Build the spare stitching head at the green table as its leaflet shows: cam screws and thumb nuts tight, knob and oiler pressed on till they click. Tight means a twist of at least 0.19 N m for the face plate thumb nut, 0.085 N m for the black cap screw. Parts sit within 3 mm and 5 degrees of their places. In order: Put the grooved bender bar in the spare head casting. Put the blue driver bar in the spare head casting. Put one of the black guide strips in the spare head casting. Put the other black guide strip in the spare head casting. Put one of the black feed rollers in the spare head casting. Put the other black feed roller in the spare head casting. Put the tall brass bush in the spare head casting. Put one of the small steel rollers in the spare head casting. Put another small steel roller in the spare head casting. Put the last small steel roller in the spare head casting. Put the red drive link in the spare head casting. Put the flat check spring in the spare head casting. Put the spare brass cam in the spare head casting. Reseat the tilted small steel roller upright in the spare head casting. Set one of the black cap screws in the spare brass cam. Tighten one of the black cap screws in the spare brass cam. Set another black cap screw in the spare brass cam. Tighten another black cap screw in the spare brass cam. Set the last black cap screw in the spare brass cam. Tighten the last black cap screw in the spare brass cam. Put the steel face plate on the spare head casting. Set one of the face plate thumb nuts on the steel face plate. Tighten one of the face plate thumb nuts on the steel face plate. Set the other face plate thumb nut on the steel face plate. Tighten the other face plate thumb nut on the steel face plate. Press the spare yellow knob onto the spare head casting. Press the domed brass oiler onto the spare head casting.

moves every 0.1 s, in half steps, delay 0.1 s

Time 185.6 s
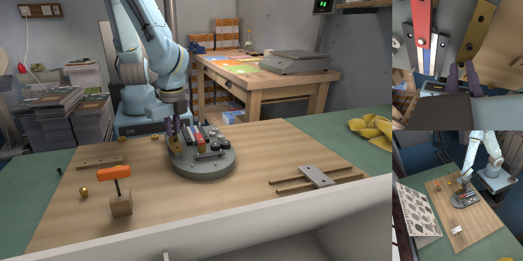C526 R483571391500600500435500424015e445458426

R493500501500386500500
R495500502500388500500
R494500499500388500500
R492500498501390498500
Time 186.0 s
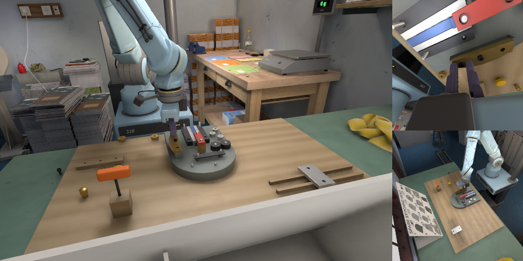C526 R482571391499600500515500401015e437460422

R493500496501392498500
R496500496500392500500
R498500495500394500500
R496502494500396500500e464524478
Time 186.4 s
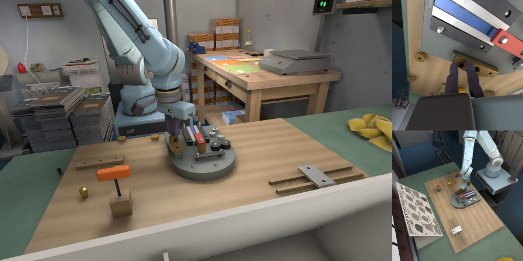C526 R481571390499600500583501444015e430463418

R496502494500402500500e460530473
R502500496500418500500
R504500497500440500500
R503500499500472500500
